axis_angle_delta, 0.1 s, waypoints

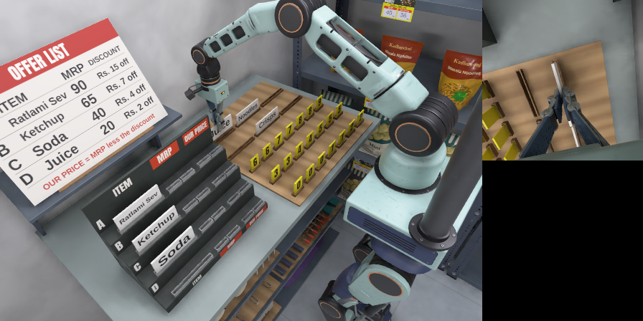R 657 40 81, 0 0 -100, 100 2 0, 4. Base. Camera -94 656 847, 52 -48 -70, -75 -66 -10

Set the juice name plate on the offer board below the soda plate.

position: -3.1 0.3 4.9; rotation: -0.85 0.52 0.09 0.5; gripper: 0.0
base: 0.0 0.1 0.0
